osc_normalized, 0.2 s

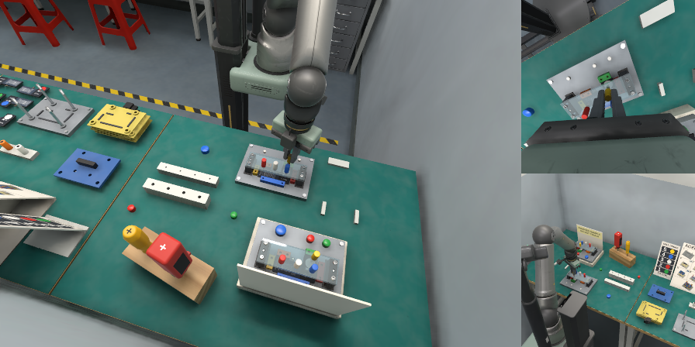R 177 -421 909, 0 0 -100, 94 -35 0, 11. Base. Camera 184 -849 1440, -11 55 -83, 97 26 4

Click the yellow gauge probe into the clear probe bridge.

[0.000, 0.000, -0.019, 0.000, 0.000, 0.000, 1.00, 0.000, 0.000, 0.000]
